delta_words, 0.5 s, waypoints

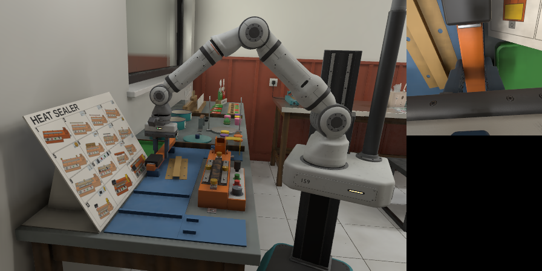R -145 365 1024, 0 100 0, -99 0 11, 27. Base. Camera 1201, 1 27 96, 100 -3 0

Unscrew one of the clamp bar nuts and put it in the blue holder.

R right 1 up 11 open 13 B500500500
